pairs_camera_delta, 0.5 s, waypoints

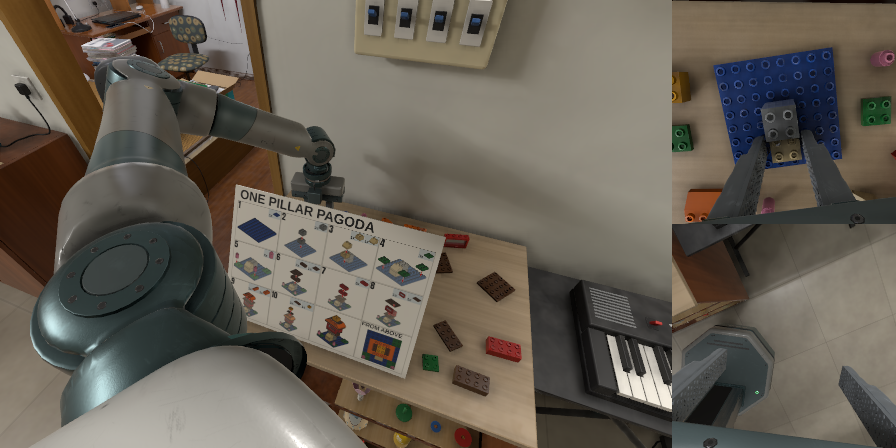R 480 321 202, 0 71 71, 61 56 -56, 128. L -44 7 912, 0 71 71, 98 14 -14, 40. Base. Head 52 45. Camera 1474, 0 -71 -71

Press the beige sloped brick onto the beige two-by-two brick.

R: position x=-1 y=-1 z=+0 rotation rx=+0.1 ry=+0.0 rz=+0.0 | L: position x=+2 y=-14 z=-17 rotation rx=-0.1 ry=-0.5 rz=-0.6 | base forward=+0 left=+0 turn_left=+0.0 | head pan=-0.1 tilt=+0.0
